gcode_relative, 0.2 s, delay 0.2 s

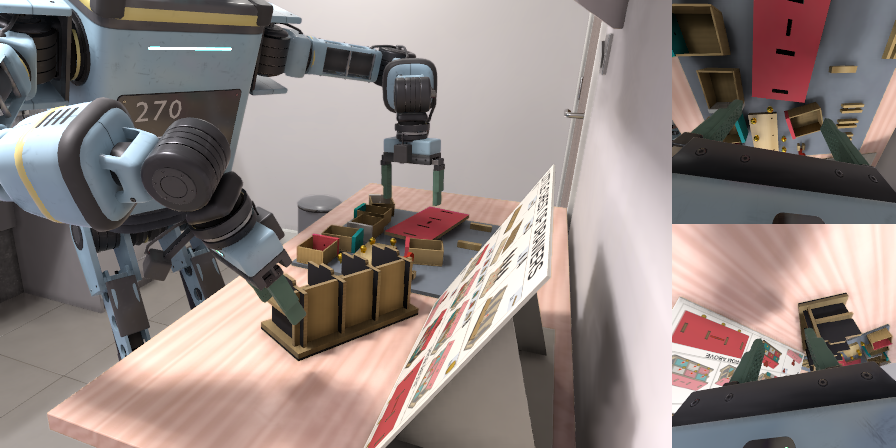R 600 -175 126, 7 49 -87, -99 14 0, 57. L 418 343 119, 8 0 -100, 99 9 8, 110. Base. Camera 1037 -539 426, -65 68 -33, 72 70 3

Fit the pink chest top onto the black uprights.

T2 G91 G1 X-6.6 Y38.8 Z-18.7 A-0.4 B1.7 C1.7 S110.0
